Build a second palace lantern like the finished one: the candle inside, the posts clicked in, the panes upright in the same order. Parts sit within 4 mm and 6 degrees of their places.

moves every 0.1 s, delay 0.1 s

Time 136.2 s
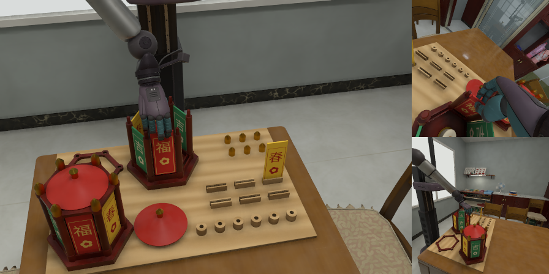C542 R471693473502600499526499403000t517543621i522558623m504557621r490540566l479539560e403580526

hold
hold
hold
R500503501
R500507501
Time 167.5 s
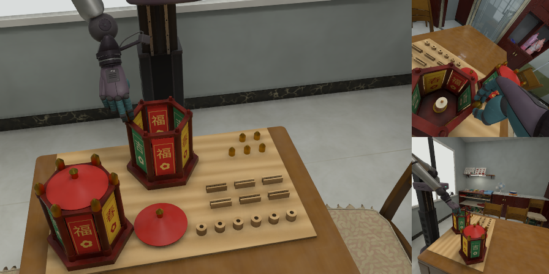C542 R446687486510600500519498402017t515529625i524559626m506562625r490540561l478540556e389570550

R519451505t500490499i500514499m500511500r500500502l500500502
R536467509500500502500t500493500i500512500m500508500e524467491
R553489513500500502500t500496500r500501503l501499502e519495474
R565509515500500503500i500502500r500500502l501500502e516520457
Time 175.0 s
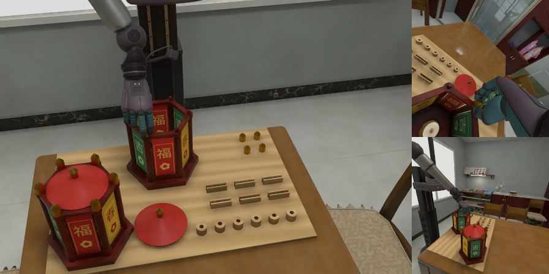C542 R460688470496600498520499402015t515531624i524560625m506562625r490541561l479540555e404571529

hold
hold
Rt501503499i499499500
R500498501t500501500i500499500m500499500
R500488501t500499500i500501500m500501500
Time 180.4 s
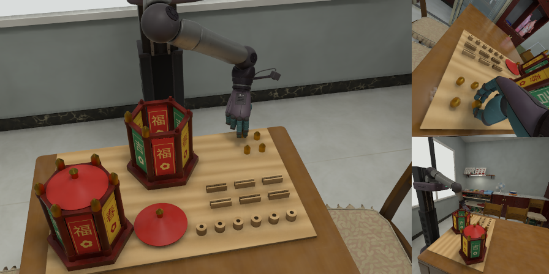C542 R530730520500600501485501401015t514531624i525560626m506561625r490541563l478539558e470629507

R479432507500497500500e473459488
R464440511500495500500
R452449515500494500500
R441460517500493500500
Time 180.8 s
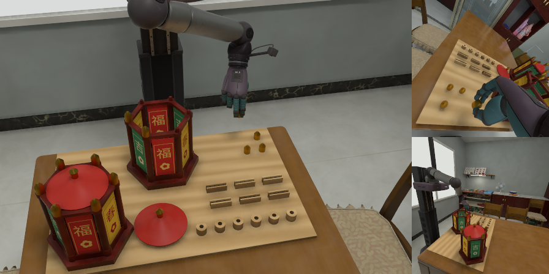C542 R525709521500600501487501401015t514530624i524560626m507560625r490541561l479540556e462617503

R435467518500493500500e446462502
R432471515500492500500e440458507
R430473511500492500500e437453514
R430473503500491500500t502505499r500501499l500500499e433439522
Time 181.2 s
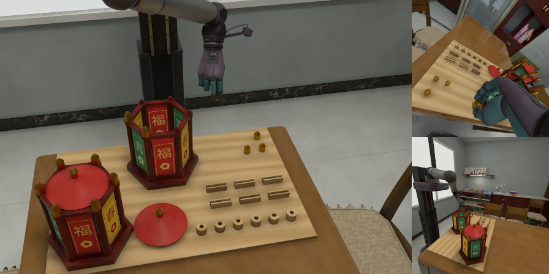C542 R505698526501600500495500400015t514530624i524560626m507560625r490541561l479540556e446604503

R431473495500492500500e431427532
R433473486500492500500e433417545
R435473479500492501500e440411556
R437474472500491501500e450409566
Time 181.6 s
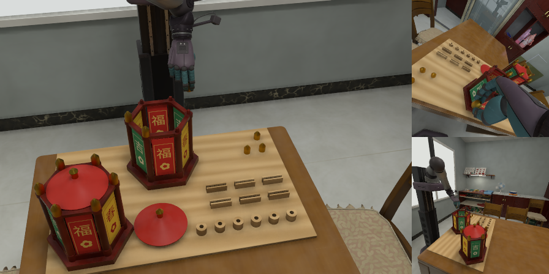C542 R484689525501600500504500400015t515530624i524560626m507560625r490542561l479540555e424583511

R439474467500491501500e462416571
R440477464500492500500
R443481464501492500500
R455496472501494500500
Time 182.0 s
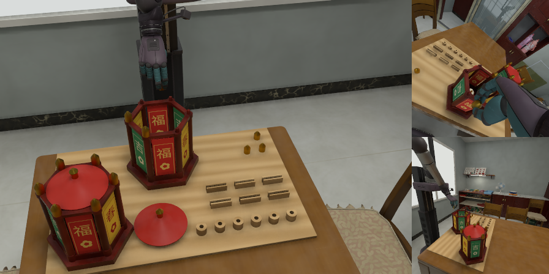C542 R465681514500600500514500401015t515530624i524560626m507560625r490542561l479540555e410557532

R470510482
R485514492500498500500
R494510497
hold
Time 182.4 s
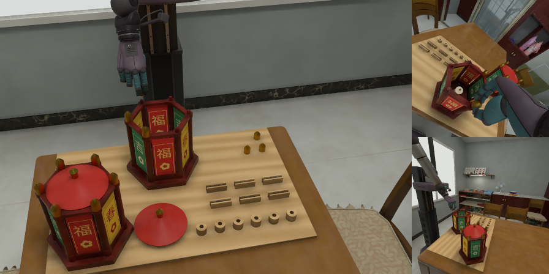C542 R453682507500600501519501402015t515530624i524560626m507560625r490542561l479540555e405552541

hold
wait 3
R501500501
R502500501
hold
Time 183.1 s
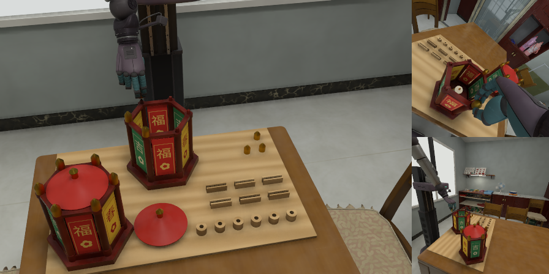C542 R452683507500600500519500402015t515530624i524560626m507560625r490542561l479540555e404553541

hold
hold
R500501499499500498500
R500503498499500497500
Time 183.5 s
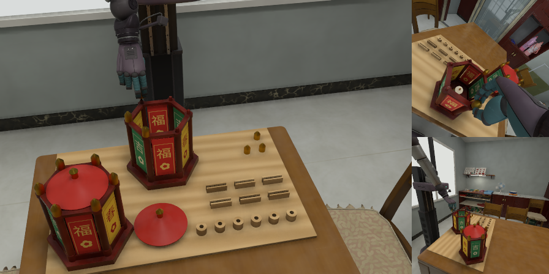C542 R453683507500600500519500402015t515530624i524560626m507560625r490542561l479540555e404553540

R500507498499500496500
R500511499
R500513500
R500513501
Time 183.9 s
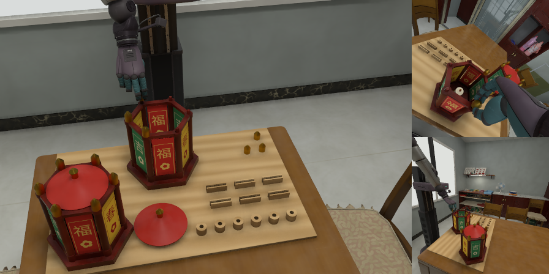C542 R453685506504600500519499402015t515530624i524560626m507560625r490542561l479540555e401557541

hold
hold
R500501501
hold
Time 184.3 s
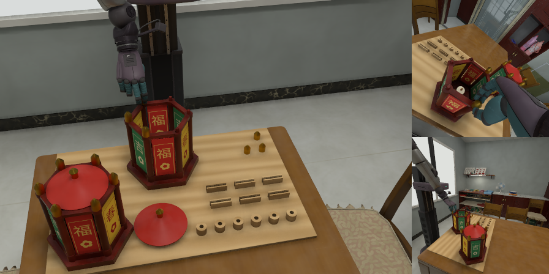C542 R453688506504600500519499402015t515530624i524560626m507560625r490542561l479540555e399561540

hold
Rt501503499i499498499m500499500
R500498501t499500500i500499500m500500501
R500487501t500498500i500502500m500502500
R502474501t500496500i500504500m500505500e509472514
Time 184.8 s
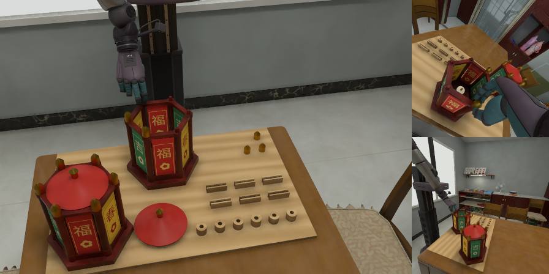C542 R453688506504600500519499402016t515529624i524560626m507561626r490542561l479540555e399560540

R508459501t500490500i501514499m500512499r500500501l500500501e520455518
R517453501i500512500r500500502l500499502e531449516
R534468500t500495500m500507500l501499503e537466492
R551492500500500501500i499502500r500500502e540494462
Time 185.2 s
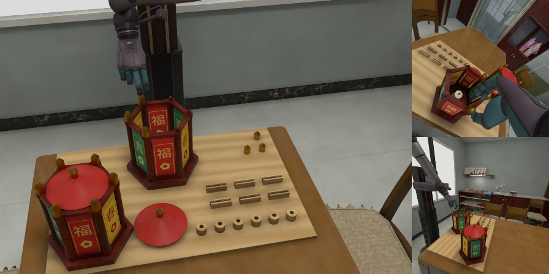C542 R455676505504600499519499402036t515520625i525572626m507572625r490541562l478539556e404549544

R563512500t500501500r500500502l500500502e543520440
R568522500500500502500r500500502l500500502e547534432
R569525500
R570526501r500499501
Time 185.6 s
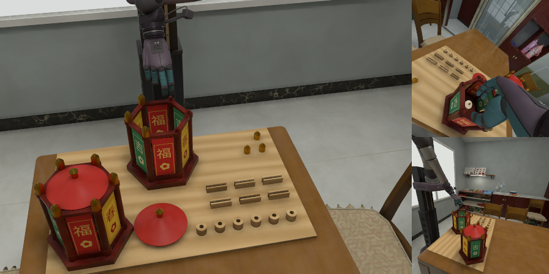C542 R474679505503600500519499402037t515521624i524573626m507573625r490541564l479539559e418550530

R570526501500500501500r500499501
R570526502500500501500e563543455
R569525501e564542464
R569525501500500501500r500500501e564541471
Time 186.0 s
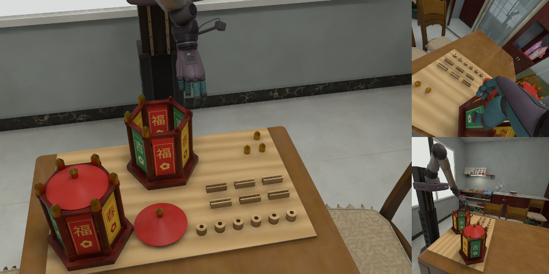C542 R497687505502600500519499402037t515521625i524573626m507573625r490540565l479539560e436564513

R569525501500500501500e563538477
R569526501500500501500e563539483
R565530501500500501500e560541488
R559535501e555542492
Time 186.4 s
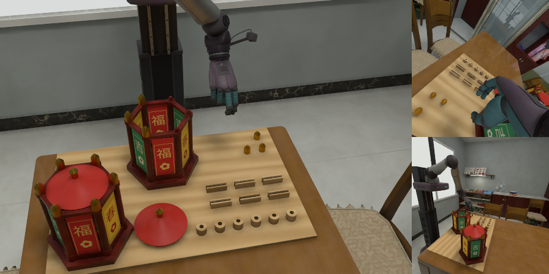C542 R519695505501600500519500402037t515521625i524573626m507573625r490540566l479539560e457576504

R543544501e544546495
R527551501e534550498
R512557500e523552499
R504558500e514552501
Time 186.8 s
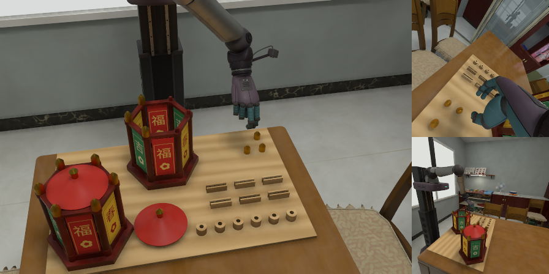C542 R533710505500600500519500402037t515521625i524573626m507573625r490540566l479539560e472590502

R500553501e510545502
R498544501e507538503
R498529502e506525503
Re503514502
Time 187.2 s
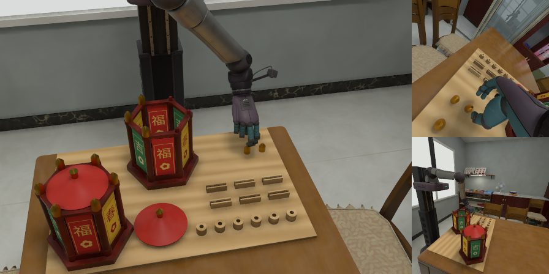C542 R533726505500600500519500402037t515521625i524573626m507573625r490540566l479539560e476605503

hold
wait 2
R499499500
R499500500t500505500i500494500m500495500
R499507500
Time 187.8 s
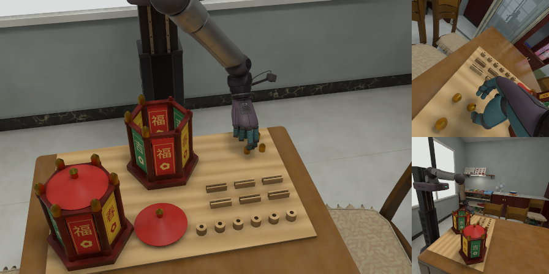C542 R533729505500600500519500402037t515521625i524573626m507573625r490540566l479539560e477609503

R499515501t500505500i500494500m500495500
R498521501t500505500i500494500m500495500
R498521501t500504500i500494500m500495500
R498516501500499500500t500505500i500494500m500495500
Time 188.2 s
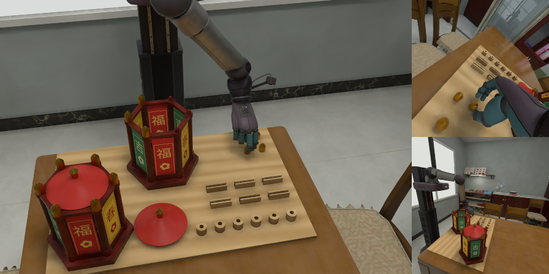C542 R533732505500600500519500402024t515527625i524566626m507567625r490540566l479539560e478612504

Rt500505500i500494500m500495500
Rt500505500i500494500m500495500
Rt500499500i500499500m500495500
Rt500505498i499496498m500499499r500500499l500500499
